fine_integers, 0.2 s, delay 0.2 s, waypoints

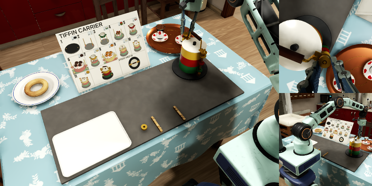R 679 -157 206, 1 0 -100, 78 63 0, 26. Base. Camera -47 483 829, 58 -29 -76, -47 -88 -2
67941,-15707,20576,13489,28304,2,2642,0,0,0

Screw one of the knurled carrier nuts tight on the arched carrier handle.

68177,-15371,20553,5259,30920,37,3332,1,44,-8
